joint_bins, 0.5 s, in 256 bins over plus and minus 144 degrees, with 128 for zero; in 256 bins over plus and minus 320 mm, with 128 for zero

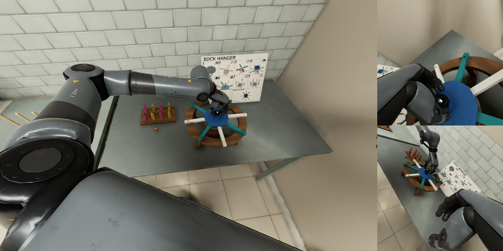R joints 57 129 -56 116 149 -61 -55, 421 -419 1152, 1 0 -100, 62 79 1, 38, tips 17 20 124, 26 74 124, 6 74 124, -13 40 67. L joints 66 57 -75 109 74 -44 9, 572 36 962, 0 1 -100, -51 86 1, 36, tips 17 -20 124, 26 -73 124, 6 -73 124, -13 -40 66. Torso joints 700. Base. Camera 118 25 1445, 55 20 -81, 35 -94 0

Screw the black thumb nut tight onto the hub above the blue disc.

128 128 128 128 128 128 128 101 128 128 128 128 128 128 128 128 128 128 128 128 120 118 132 131 93 97 187 96 128 128 128 128 128 128 128 128 128 128 128 128 128 128 128 128
